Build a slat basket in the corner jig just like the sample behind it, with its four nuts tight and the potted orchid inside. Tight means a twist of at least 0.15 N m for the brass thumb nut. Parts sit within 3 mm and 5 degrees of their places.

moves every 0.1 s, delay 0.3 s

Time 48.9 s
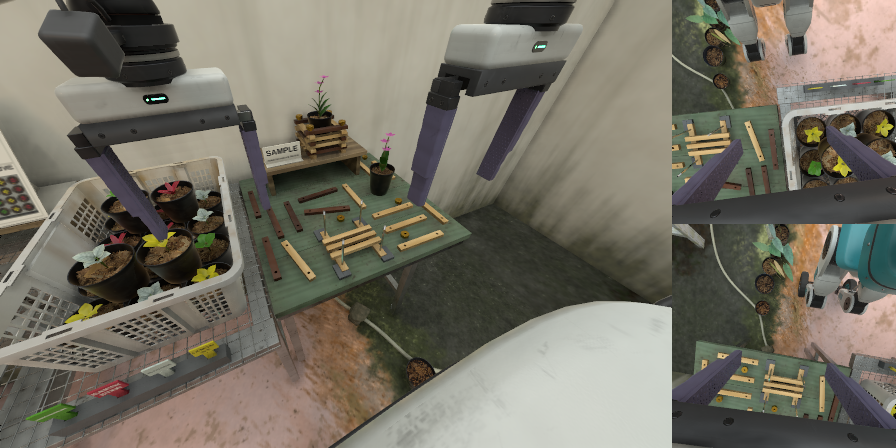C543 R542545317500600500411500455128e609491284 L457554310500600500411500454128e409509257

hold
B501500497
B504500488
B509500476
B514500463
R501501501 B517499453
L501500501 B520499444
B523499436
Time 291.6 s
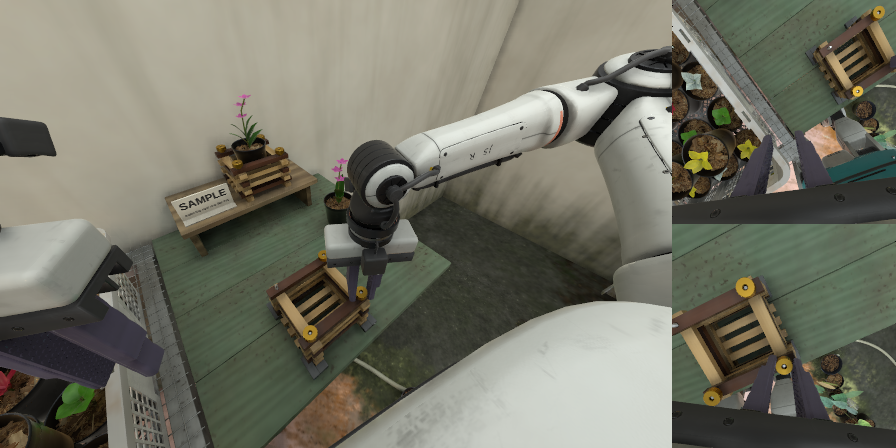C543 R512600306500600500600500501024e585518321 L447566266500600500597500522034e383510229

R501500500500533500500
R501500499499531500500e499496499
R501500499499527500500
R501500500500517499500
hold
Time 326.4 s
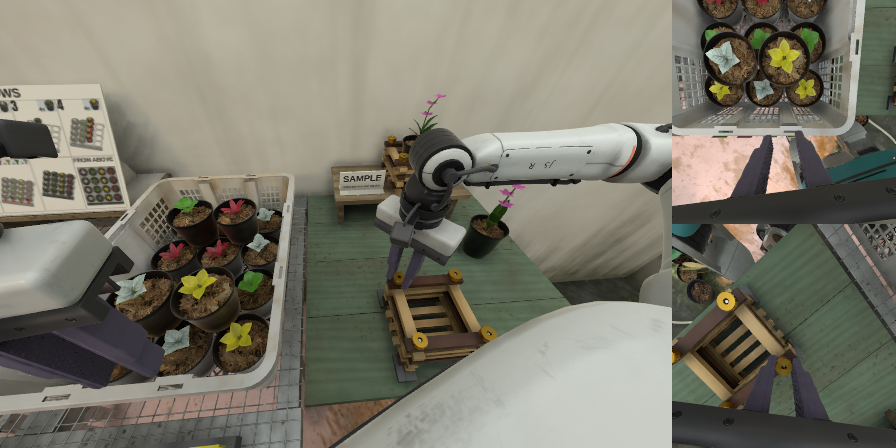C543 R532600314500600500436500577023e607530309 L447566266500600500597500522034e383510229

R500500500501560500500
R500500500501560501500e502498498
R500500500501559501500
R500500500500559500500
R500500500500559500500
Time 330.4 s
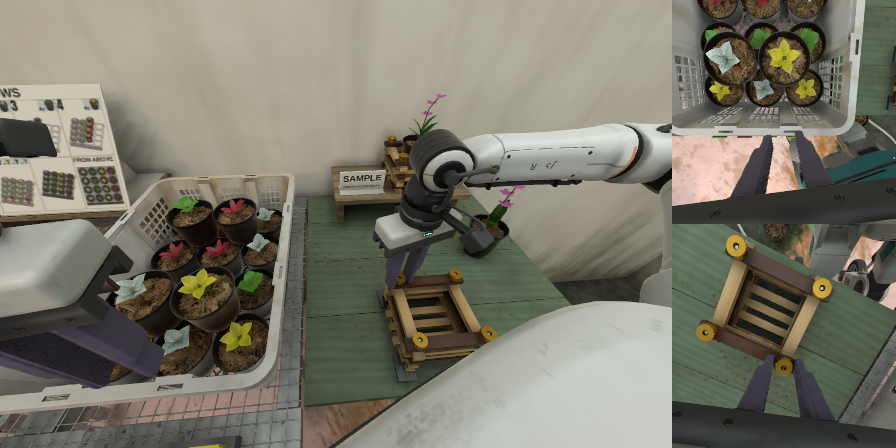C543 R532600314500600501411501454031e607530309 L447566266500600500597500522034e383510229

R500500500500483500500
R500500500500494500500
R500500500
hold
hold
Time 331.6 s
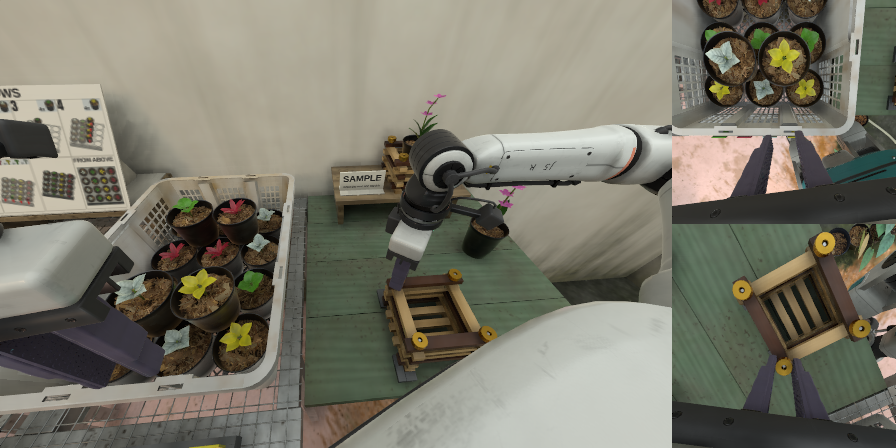C543 R532600314500600501439501421024e607530309 L447566266500600500597500522034e383510229

R500500500500559501500
R500500500500560501500
R500500500500560501500
R500500500500559501500e502497498
R500500500500559501500
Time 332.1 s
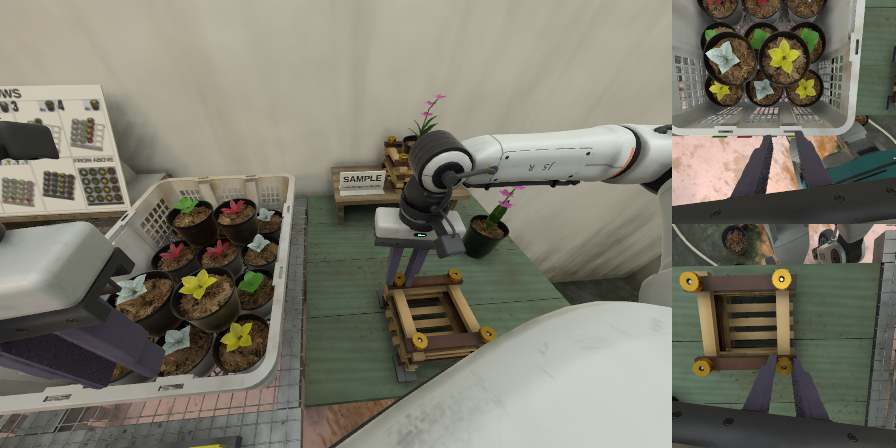C543 R532601314500600501402500520024e607530309 L447567266500600500597500522034e383510229

R501500500500559500500
R500500500500559500500
R500500500501560500500
R500500500501560500500e501498500
R500500499501559501500
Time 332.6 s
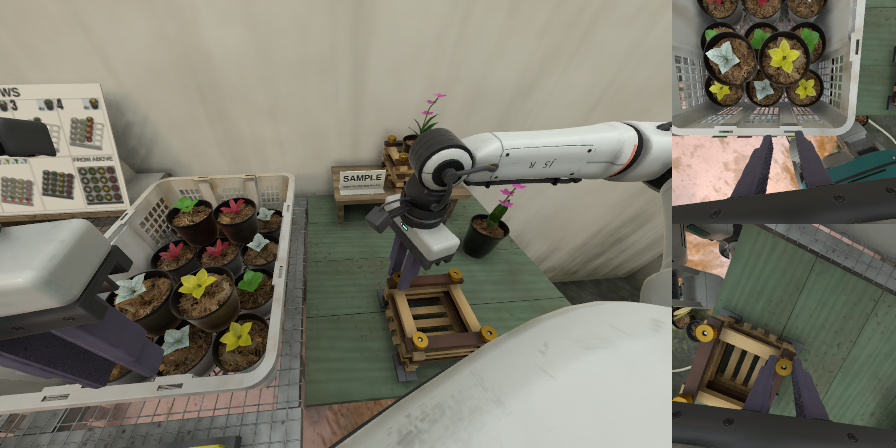C543 R532600314500600500476500597024e607529309 L447566266500600500597500522034e383510229

R500500499501559501500
R500500499500559500500e501499500
R500500500500559500500
R500500499500559500500
R500500499500559500500e501497500
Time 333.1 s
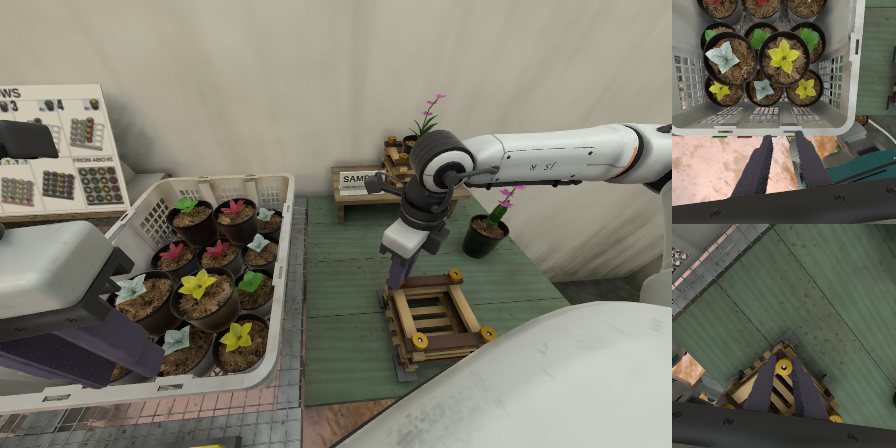C543 R532601314500600501577500564024e607530308 L447567266500600500597500522034e383510229

R500500499500559501500
R500500499500560501500
R500500499500560501500
R500500499500556500515e501498500
R500500500500543500508
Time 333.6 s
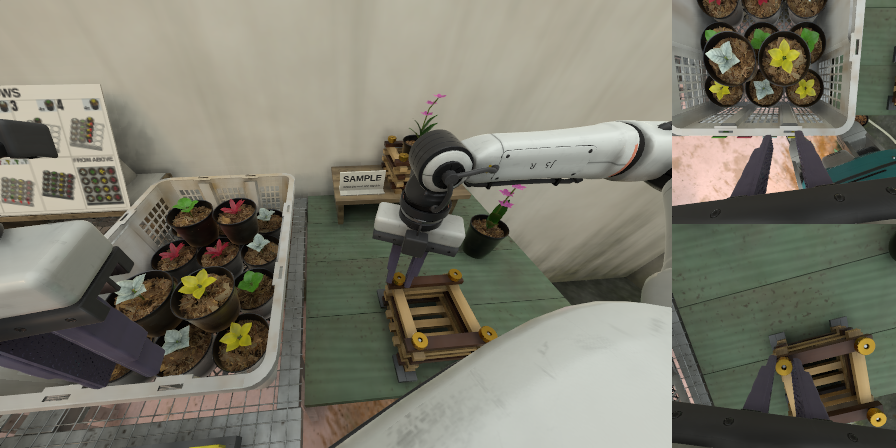C543 R532601314500600501591500458024e607529309 L447566266500600500597500522034e383510229

R500500500500526500500
R500500500500507500500
R500500500500490500500
R500500500500468500500
R500500500500450500500e502500499
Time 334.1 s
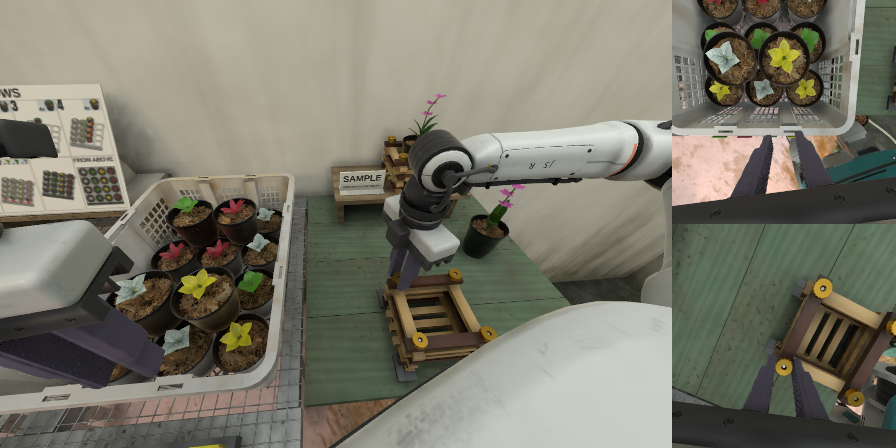C543 R532601314501600501536500407027e607528309 L447566266500600500597500522034e383510229

R500500500500442500500
R500500500500441500500
R500500500500441500500e501499499
R500500500500441500500
R500500500500440500500
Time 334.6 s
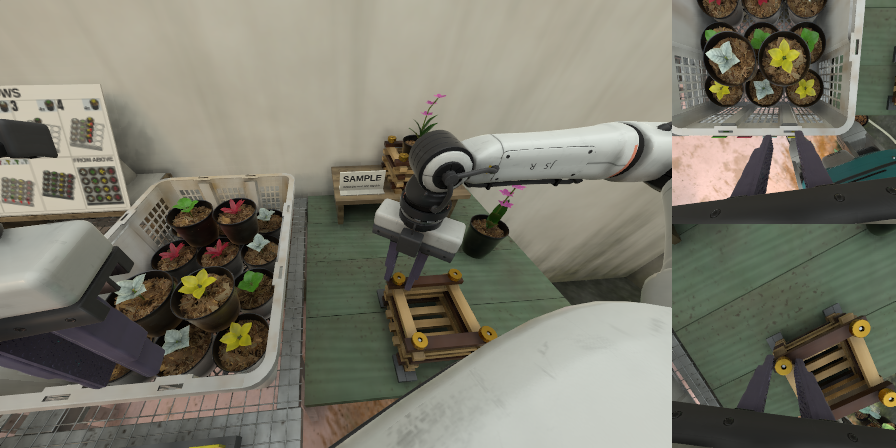C543 R532601314500600501591500459032e607529309 L447566266500600500597500522034e383510229

R500500500500441499500
R500500500500441499500e499498501
R500500500500441500500
R500500500500441500500
R500500500500441500500
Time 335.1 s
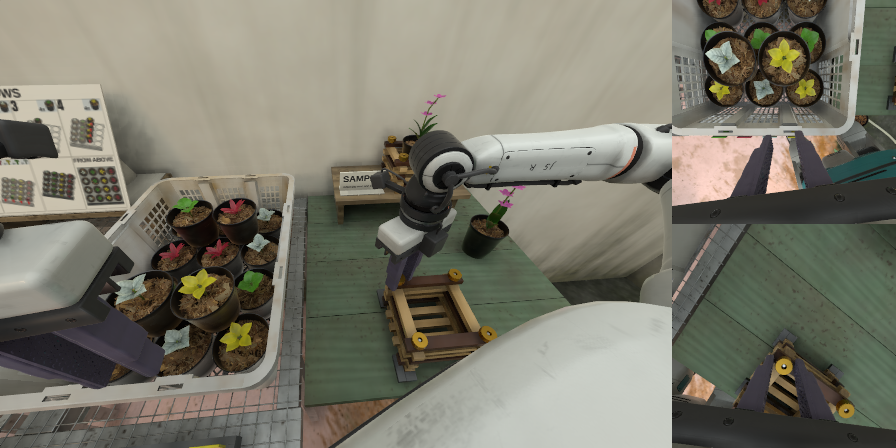C543 R532601314501600501577499564032e607529309 L447566266500600500597500522034e383510229

R500500500499440499500e499499501
R500500500500440499500
R499500501500441500500
R500500500499441500500
R500500500500441500500e501498499
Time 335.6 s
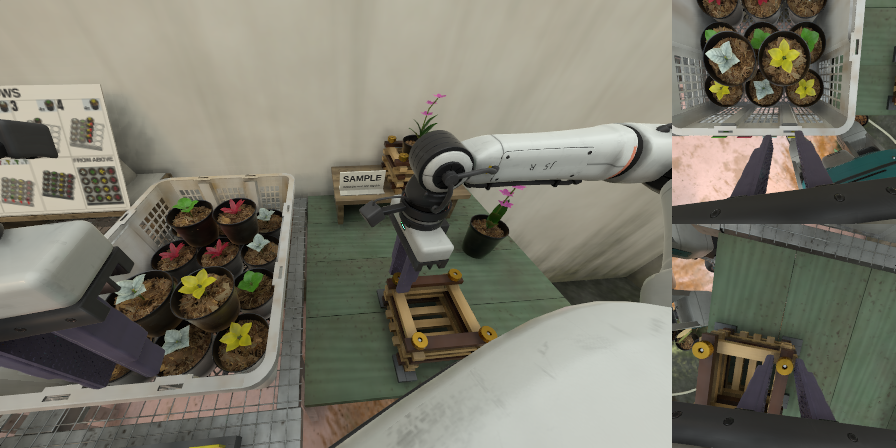C543 R533601314501600501475500597032e607529309 L447566266500600500597500522034e383510229

R500500500500441500500
R500500500500441499500
R500500500500441499500
R500500500500441500500e499500500
R501500500500441500500
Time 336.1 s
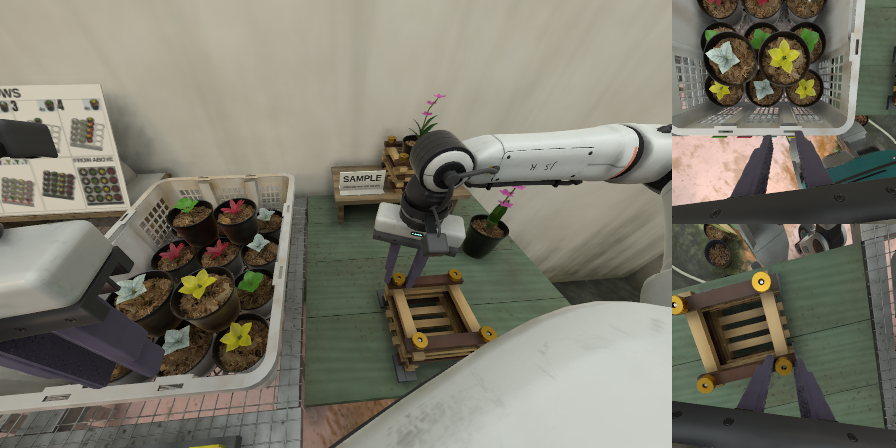C543 R532601314500600500402500520032e607530309 L447566266500600500597500522034e383510229

R500500500500440500500
R500500500500444499468
R500500500500463499500e499497501
R500500500500483500500
hold
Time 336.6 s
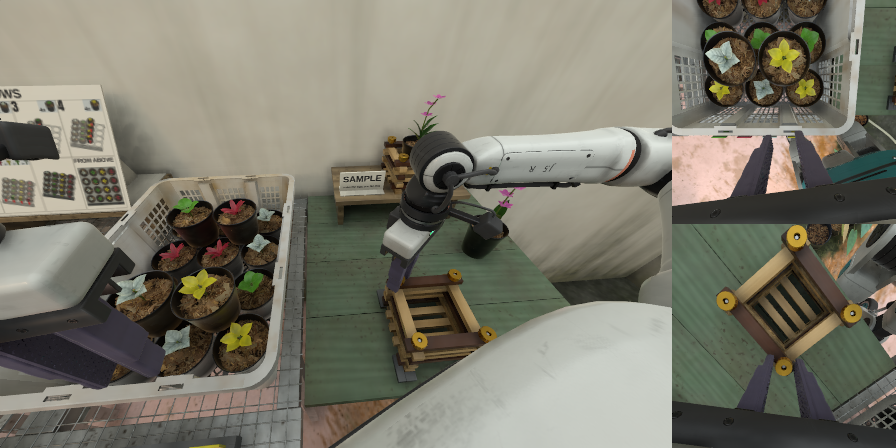C543 R532601314500600500440500420032e608531308 L447567266500600500597500522034e383510229

R500500500500499500500
hold
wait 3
R500500500500525500500
R500500500500550500500
R500500500500558500500
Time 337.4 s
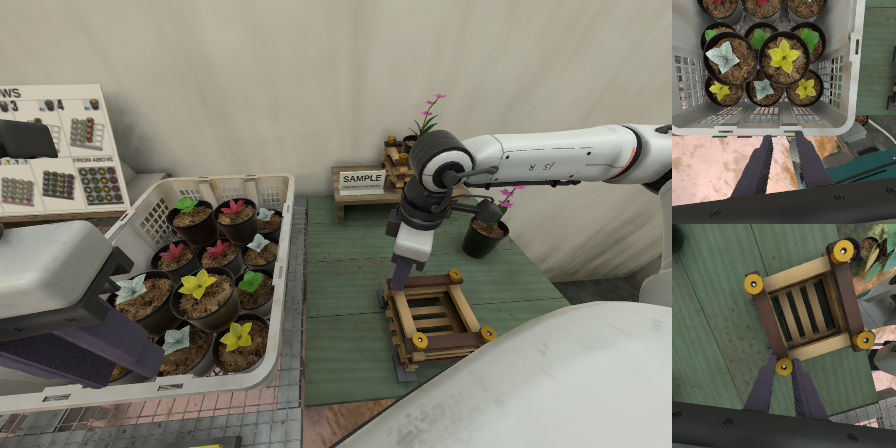C543 R532601314500600500461500408023e607530309 L447566266500600500597500522034e383510229

R500500500500559500500e500498500
R500500500500559501500
R500500500501559501500
R500500500501559500500
R500500500500560500500e501497500
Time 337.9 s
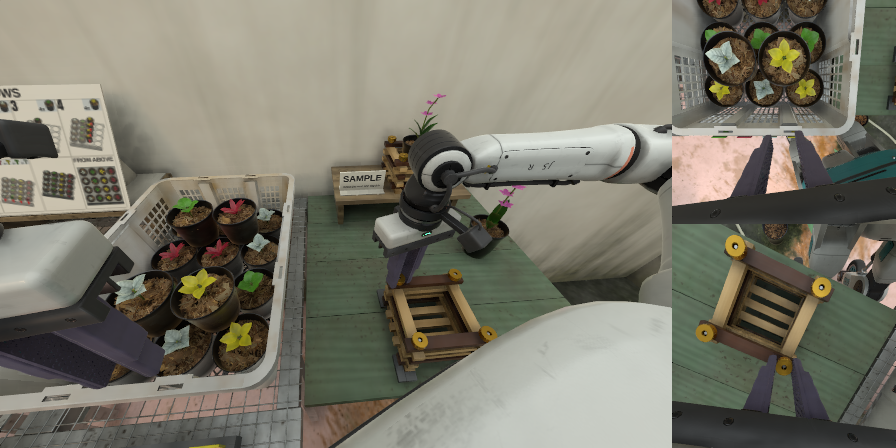C543 R532601314500600500403500476023e607530309 L447566266500600500597500522034e383510229

R500500500500560501500
R500500500500559501500
R500500500500559501500
R500500500501559501500e500498499
R500500500501559501500
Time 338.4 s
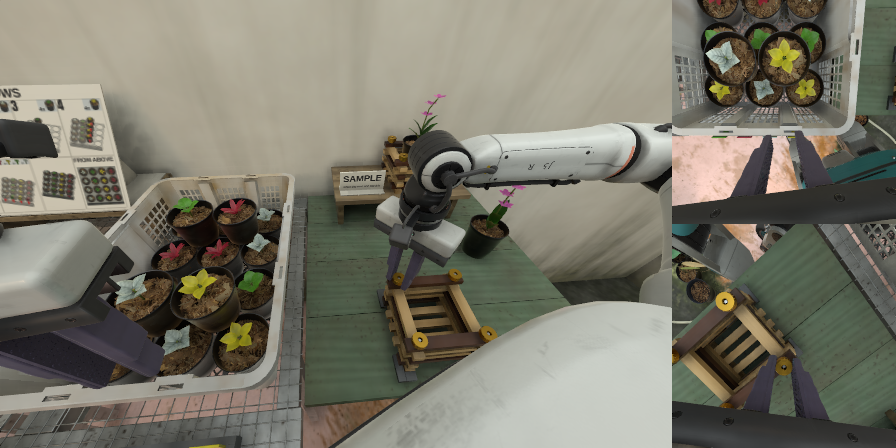C543 R532601314501600500436500577023e607529309 L447566266500600500597500522034e383510229

R500500500501559501500
R500500500500560500500
R500500500500560500500e500497500
R500500500500559500500
R500500500500559500500
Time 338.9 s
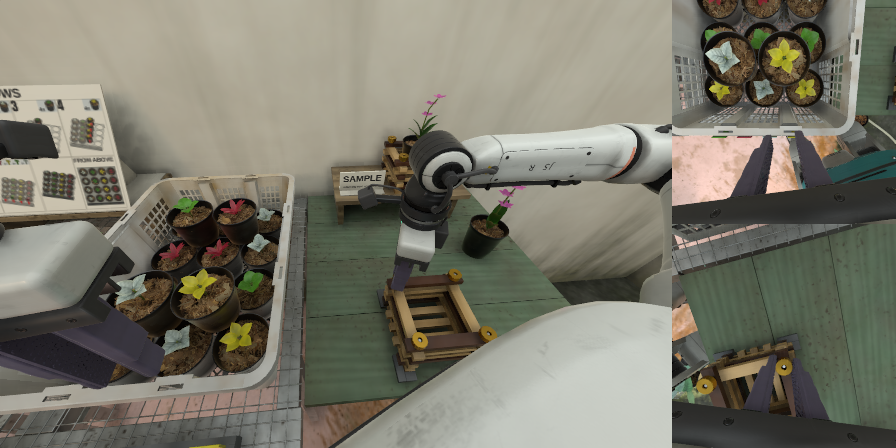C543 R532601314500600500542500591023e607530309 L447567266500600500597500522034e383510229

R500500500501559500500
R500500500501559500500e501499500
R500500500500559501500
R500500500500560501500e502497498
R500500500500560500500
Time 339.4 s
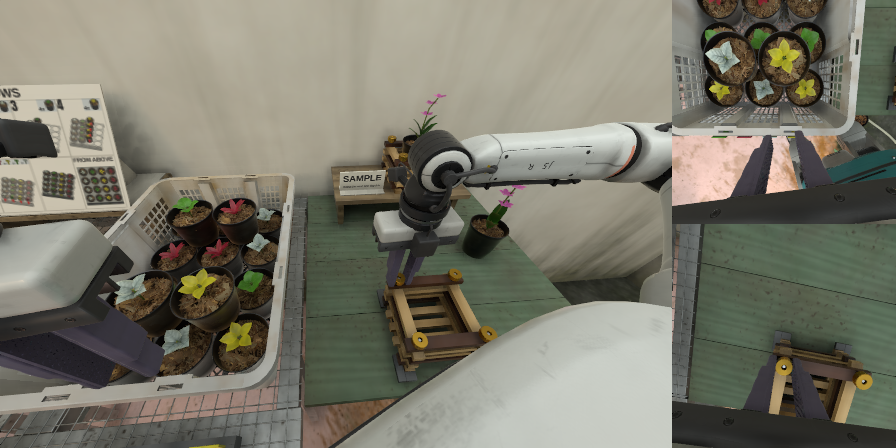C543 R532601314500600500600500502023e607529309 L447566266500600500597500522034e383510229

R500500500500556500514
R500500500501543500509
R500500500501526500500
R500500500500507500500
R500500500500490500500
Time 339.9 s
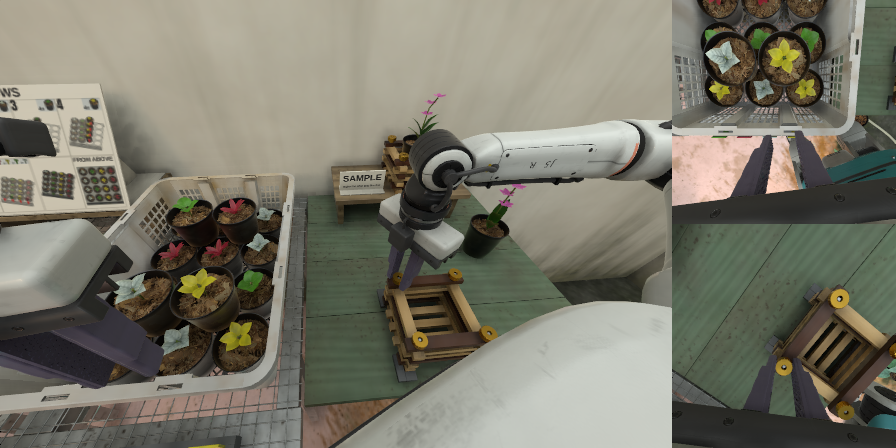C543 R532601314500600500549500413023e607528309 L447566266500600500597500522034e383510229

R500500500500468500500
R500500499500450500500e501498499
R500500500500442500500
R500500500500441500500
R500500500500441499500
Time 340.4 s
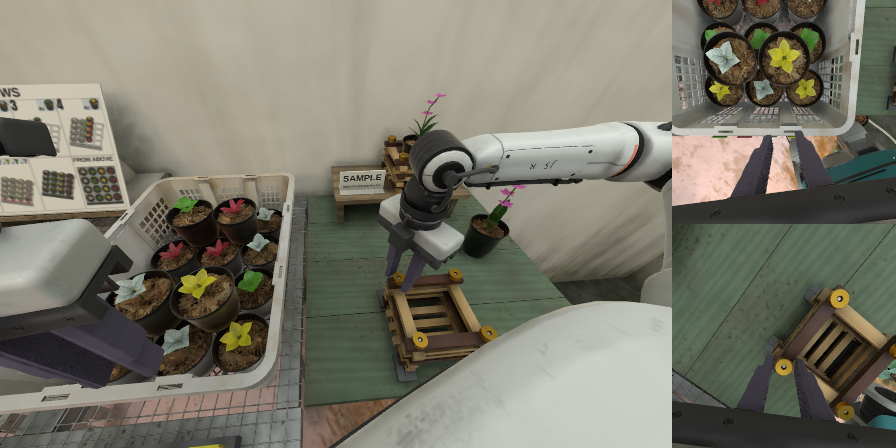C543 R532601314500600501564500423032e607529309 L447566266500600500597500522034e383510229

R500500500500441499500e500499501
R500500500500441500500
R500500500500441500500
R500500500500440500500
R500500500500440500500e500498499
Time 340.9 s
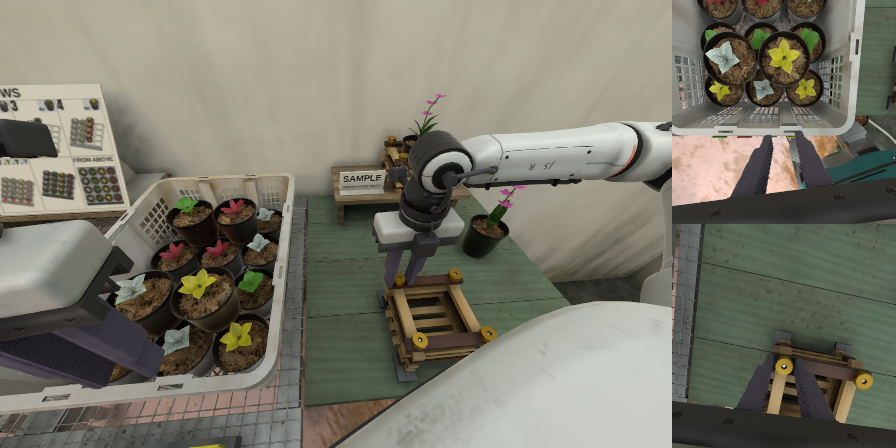C543 R532601314501600501597499524032e607529309 L447566266500600500597500522034e383510229

R500500501500441500500
R500500500500441499500
R500500500500441499500
R500500500500441500500
R500500500499441500500e502498499
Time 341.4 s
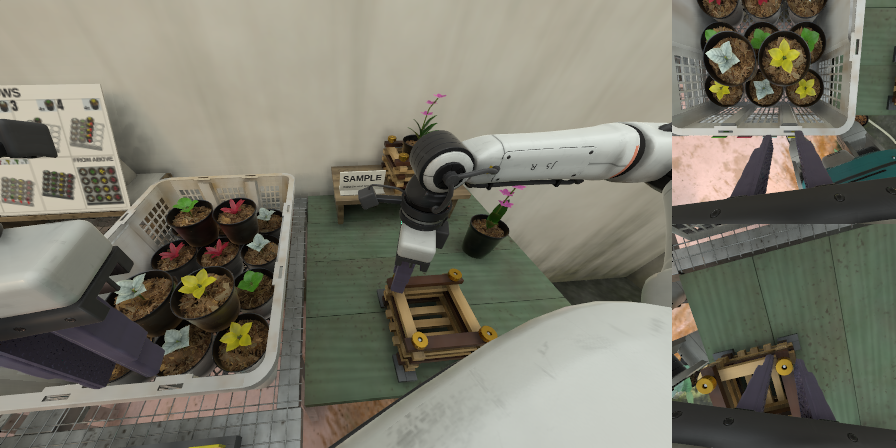C543 R532601314500600501520499598032e607529308 L447566266500600500597500522034e383510229

R500500500499441499500
R500500500500441499500
R500500500500441500500
R500500500500441500500
R500500500500440500500e501498499
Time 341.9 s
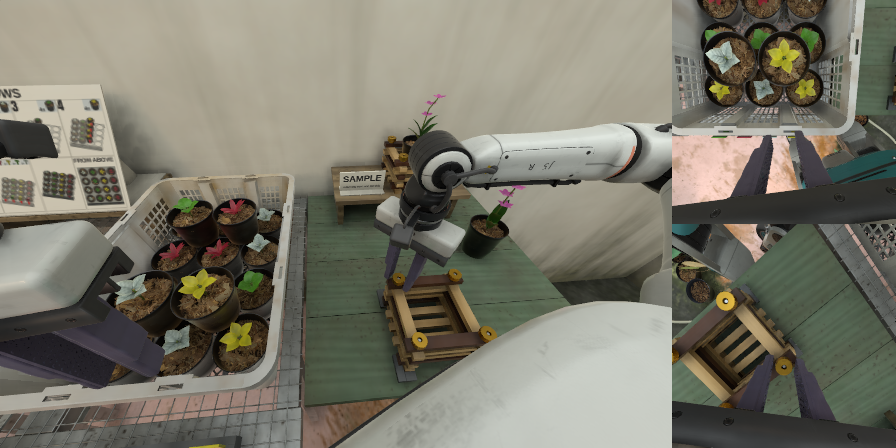C543 R532601314500600500420500560032e607529309 L447566266500600500597500522034e383510229

R500500500500440500500
R500500500500441499500
R500500500500441499500
R500500500500444500468
R500500500500463500500e499498500
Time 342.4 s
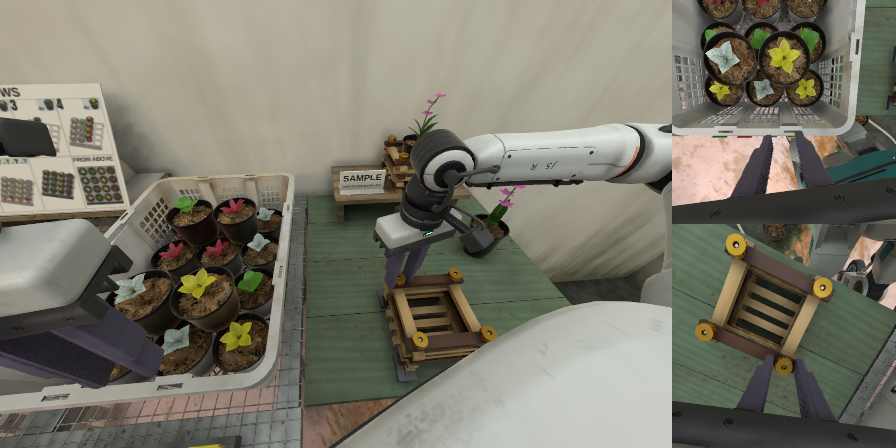C543 R533600314500600500411500454032e608529308 L447566266500600500597500522034e383510229

R500500500500483500500
hold
R500500500500499500500
hold
hold
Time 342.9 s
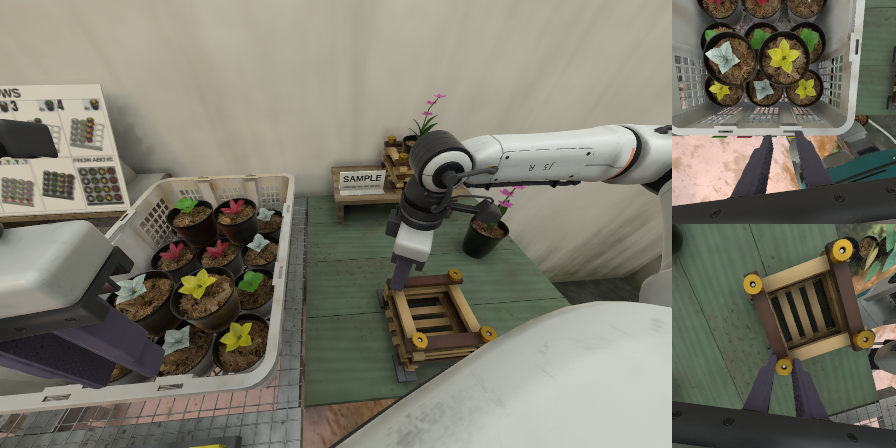C543 R532601314500600500461500408024e607530309 L447566266500600500597500522034e383510229

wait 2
R500500500500525500500
R500500500500550500500
R500500500500558500500
R500500500500559500500e500497500
R500500500500559500500
R500500500500559500500
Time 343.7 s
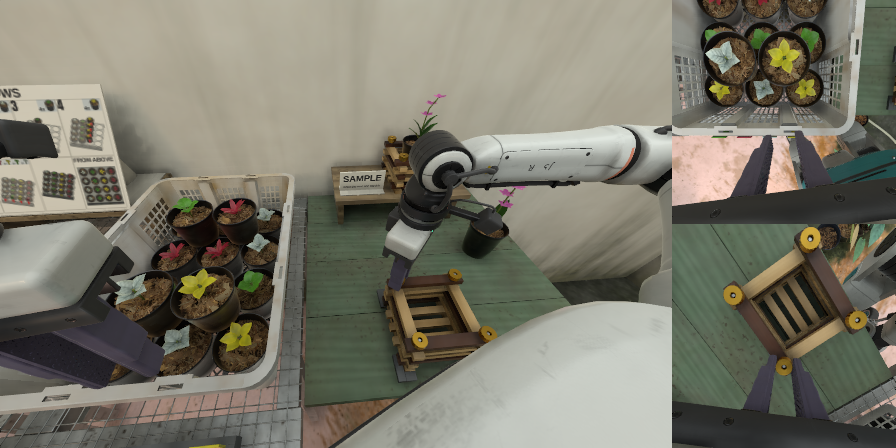C543 R532601314500600500431500428024e607530309 L447566266500600500597500522034e383510229

R500500500501559500500
R500500500501559500500e500498500
R500500500500559501500
R500500500500560501500
R500500500500560501500
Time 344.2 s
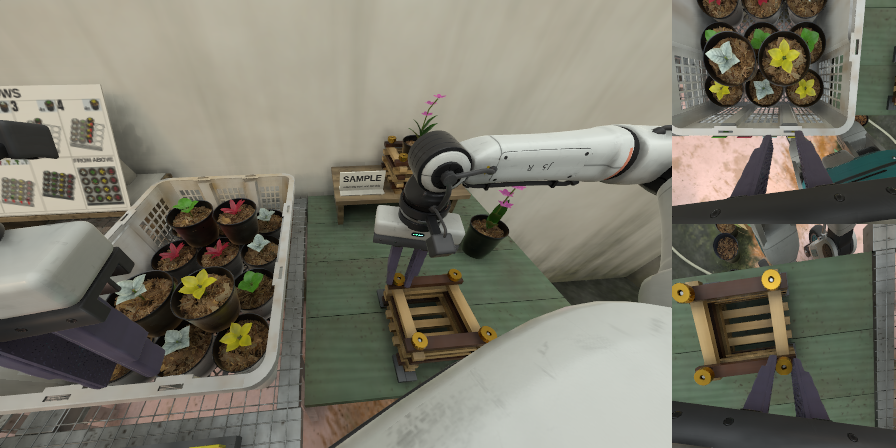C543 R532601314500600500405500531024e607530309 L447567266500600500597500522034e383510229

R500500500501559501500e500498499
R500500500501559500500
R500500500500559500500
R500500500500559501500e502498498
R500500500500559501500
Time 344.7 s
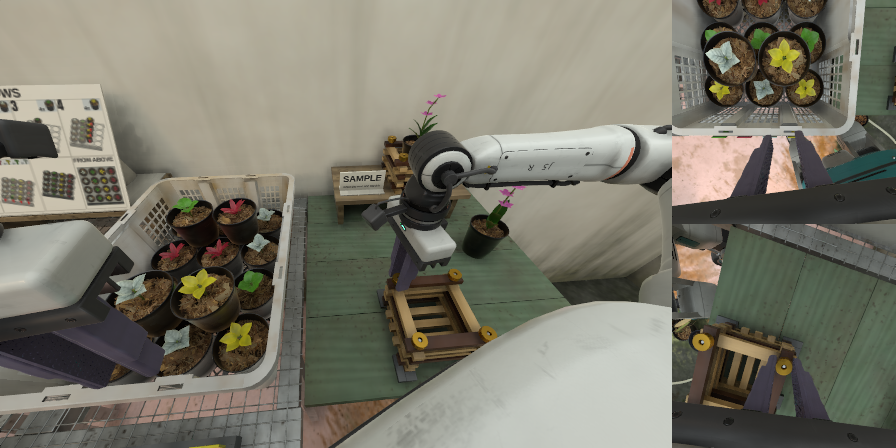C543 R532601314500600500487500599024e607530309 L447566266500600500597500522034e383510229

R500500500500559500500
R500500500500560500500
R500500500500560500500
R500500500500558500500e500497500
R500500500500553500500
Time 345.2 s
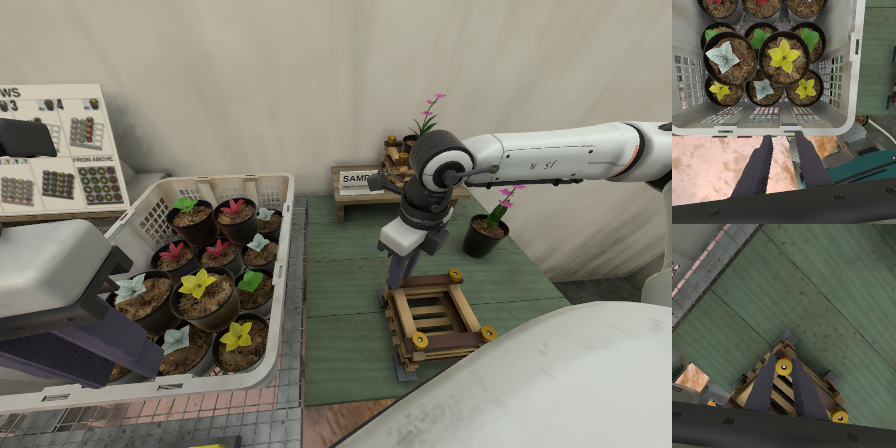C543 R532601314500600500583500556024e607529309 L447566266500600500597500522034e383510229

R500500500500548500500
R500500500500543500500
R500500500500538500500
R500500500500535500500
R501500500500534500500e501497499
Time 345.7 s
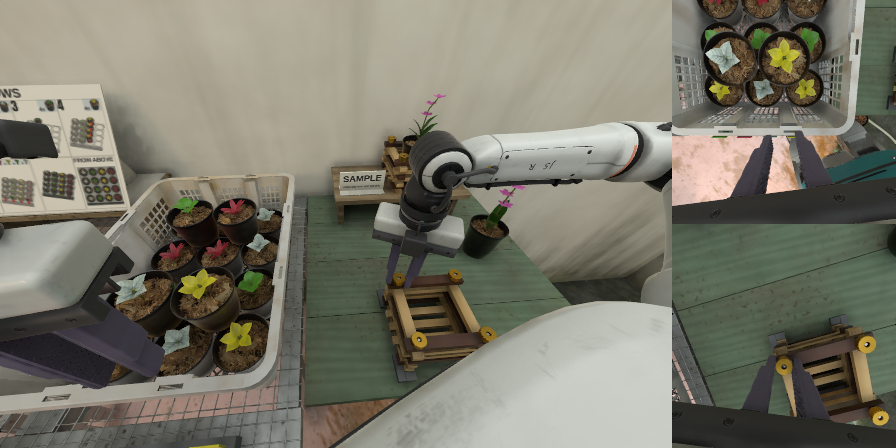C543 R532601314500600500591500458025e607529309 L447566266500600500597500522034e383510229

R501500500500531500500
R500500499500527500500
R500500499500517500500
hold
hold
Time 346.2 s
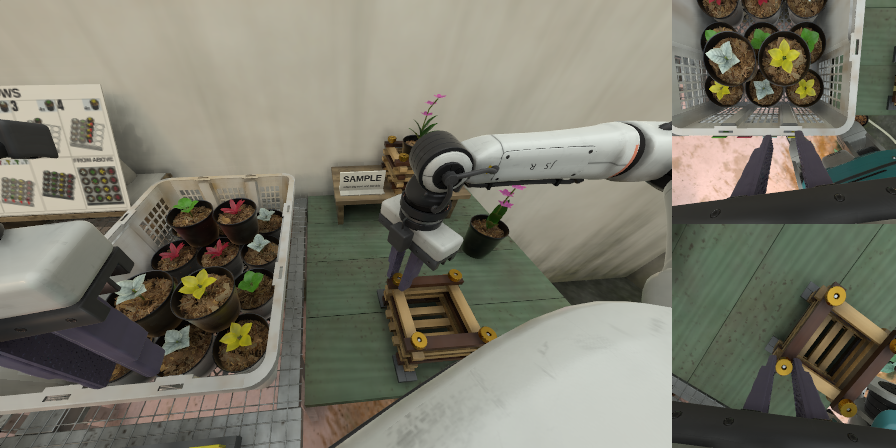C543 R533601314500600500547500412024e607529308 L447566266500600500597500522034e383510229

R501500499500501500515
R500500499500501500511
hold
hold
hold
hold
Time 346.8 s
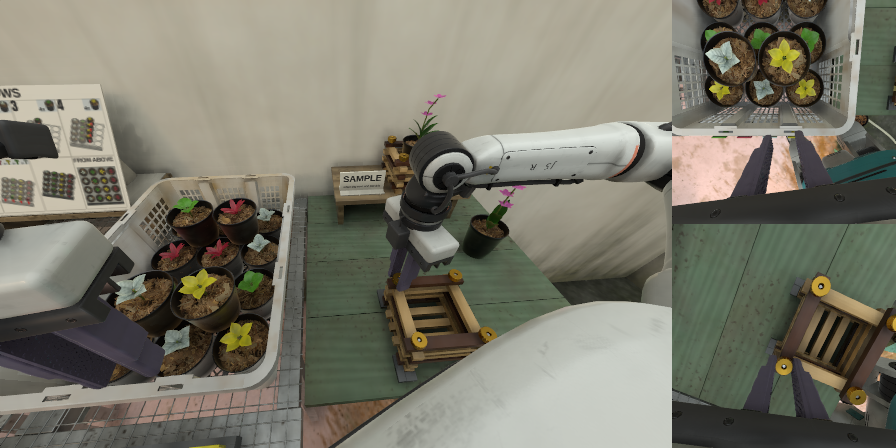C543 R532601314500600501533501406024e607529308 L447567266500600500597500522034e383510229

hold
hold
R500496501
R500491500
R500483500
R500478500
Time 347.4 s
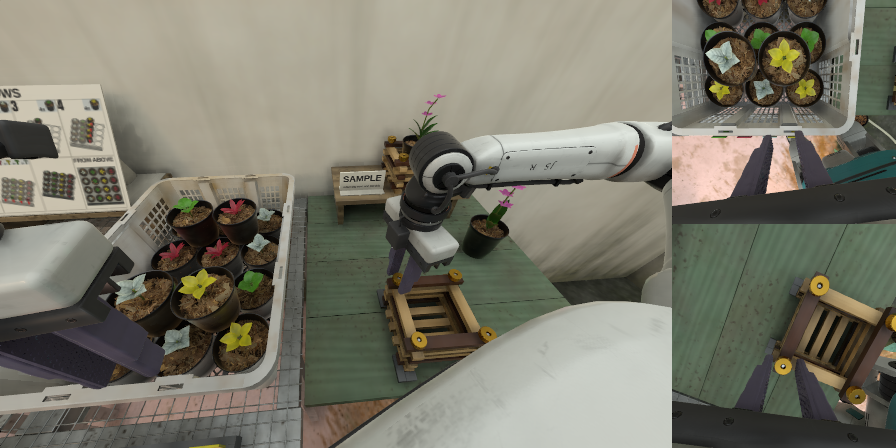C543 R532601314500600501533501405035e607529309 L447566266500600500597500522034e383510229

R500482500
R500488500
R500494500
hold
hold
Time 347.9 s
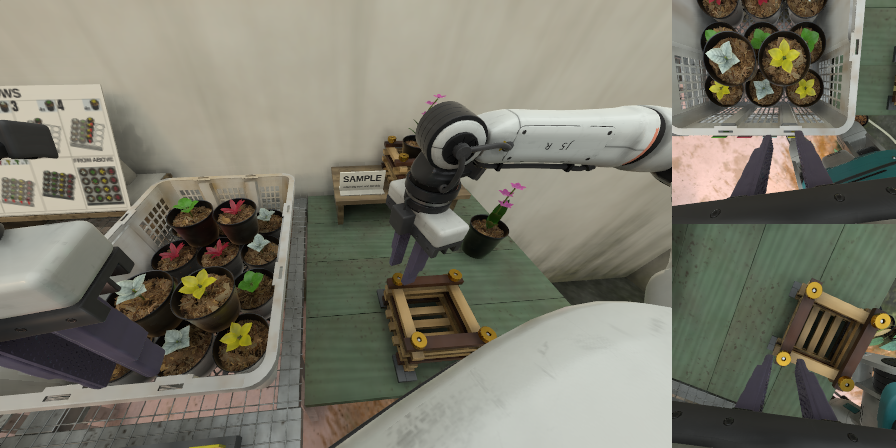C543 R532592314500600501533501405035e607527308 L447567266500600500597500522034e383510229

B500500499
B500500493
B500500481
R501500500 B500500467
B500500454
R501500500 L501500501 B500500444
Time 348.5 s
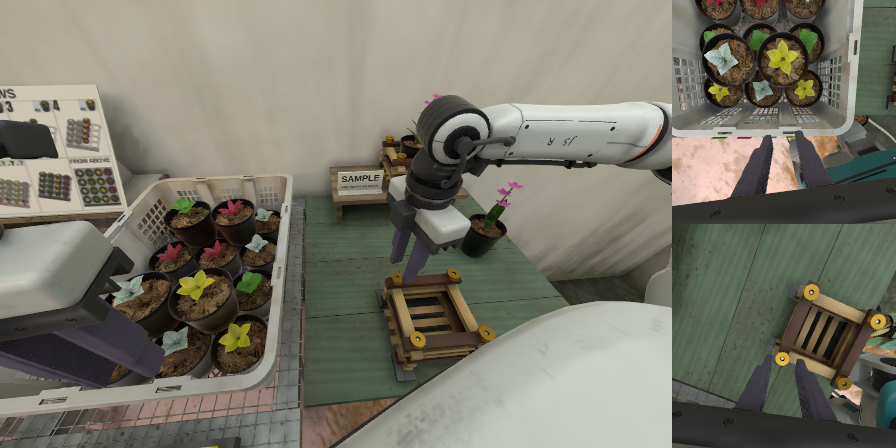C543 R532591314500600501533501405035e607526309 L447567266500600500597500522034e383510228

R501500500 B500500436
B500500430
B500500427
B500500427
B500500430
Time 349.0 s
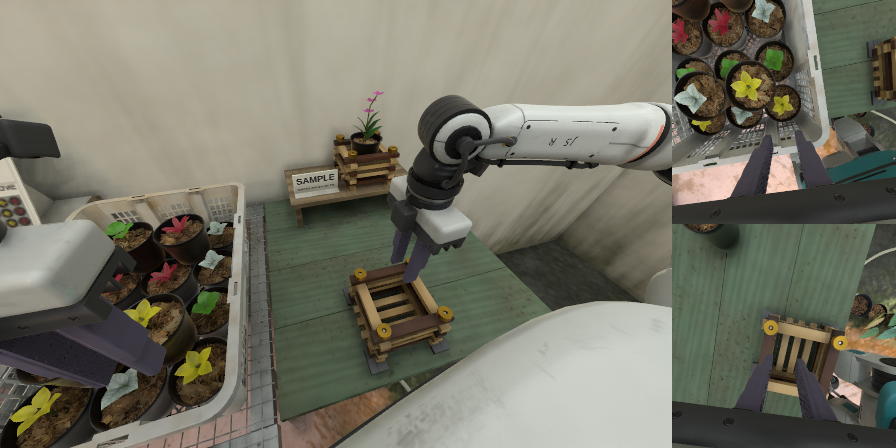C543 R533591314500600501533501405035e605526310 L447567266500600500597500522034e383510226

B500500435
B500500442
B500500451
B500500463
B500500477
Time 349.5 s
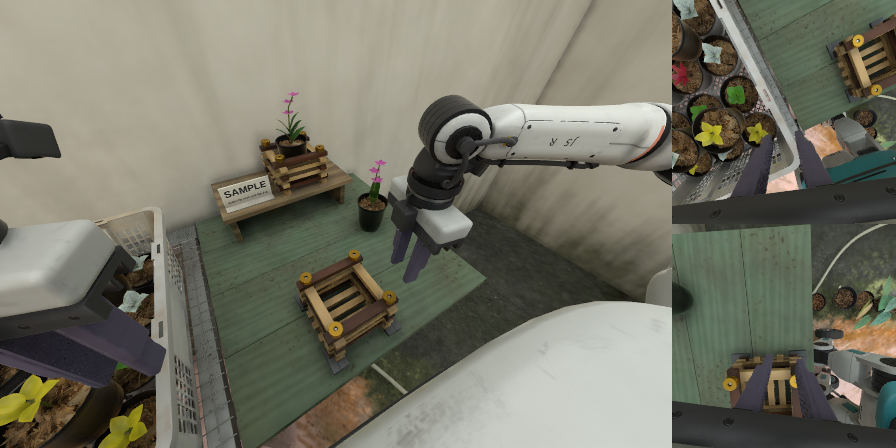C543 R533591314500600501533501405035e606526310 L447567266500600500597500522034e383510226

R499500500 L499500499 B500500490
hold
R499500500
hold
hold
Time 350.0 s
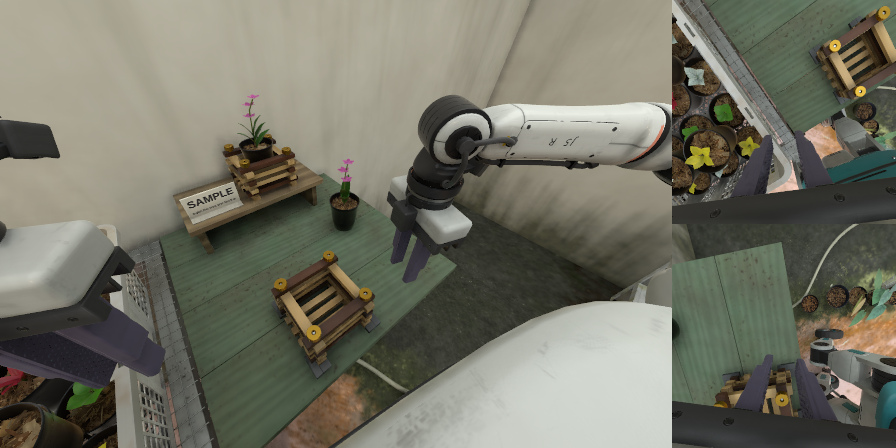C543 R533591314500600501533501405035e608526308 L447567266500600500597501522034e383510229

R500499507502493499540
R500498516504484497540
R500496527506473495540
R500495537508463494540
R500494543510458494540
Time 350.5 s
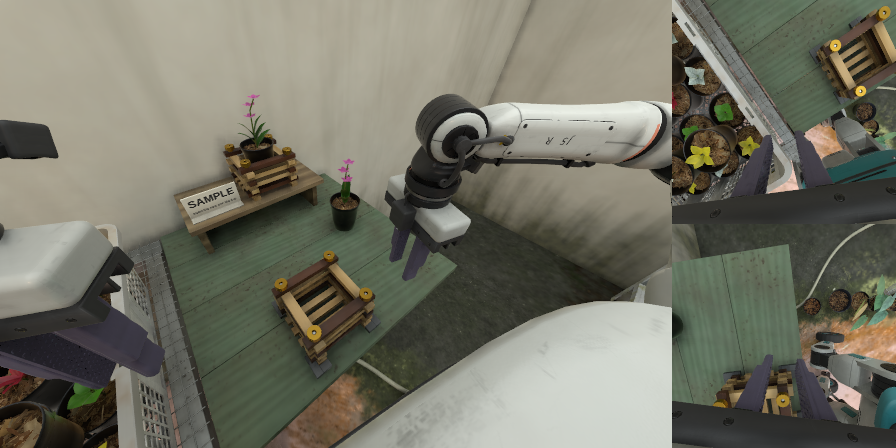C543 R532591316501600503540502408035e607526308 L447566266500600500597500522034e383510229

R499494545511457494540e497497501
R497495545512456494532
R495495546514456496500
R493497545515457499500
R490498544516457502500
